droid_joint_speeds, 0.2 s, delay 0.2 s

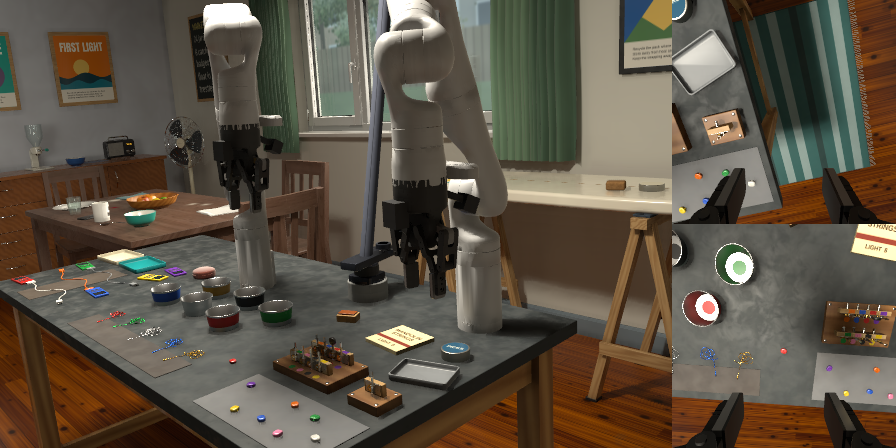R joints 47 22 1 78 2 80 126, 388 4 315, 3 -3 -100, 12 99 -2, 59. L joints 7 22 33 95 -13 66 -126, 478 451 238, 0 0 -100, 41 91 0, 57. Camera 1246 913 511, -76 -61 -20, -61 79 -8

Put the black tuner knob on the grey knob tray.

[0.05, 0.12, 0.05, 0.27, 0.08, -0.42, -0.33, 0.45, 0.27, -0.11, -0.29, 0.48, 0.11, -0.43, 0.41, 0.50]
